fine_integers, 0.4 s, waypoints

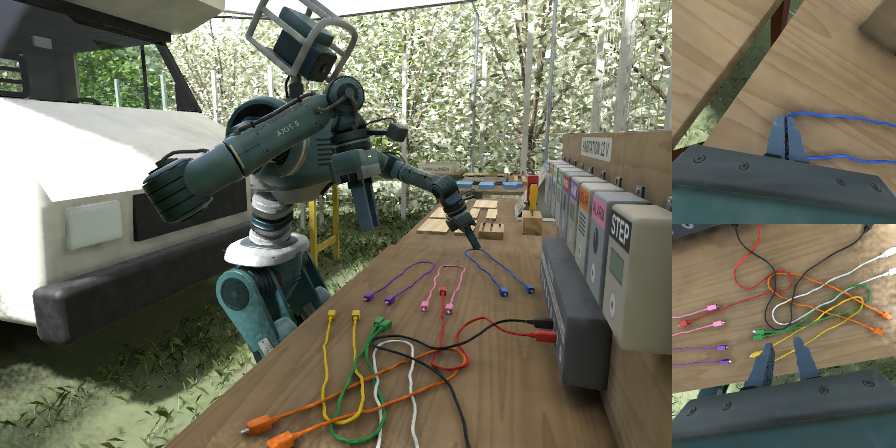R 327 -384 230, 21 0 -98, -1 -100 0, 28. L 471 342 34, 47 16 -87, 33 -94 0, 2. Base. Camera 530 -1119 368, -33 93 -18, 94 33 -2
32734,-38379,22999,-31233,138,-3382,2770,47104,34189,3413,-29186,-4940,-7750,192,0,0,0

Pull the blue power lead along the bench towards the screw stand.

32726,-38385,22997,-31234,140,-3384,2770,39147,36536,3205,-28640,-6569,-7514,0,20,0,3
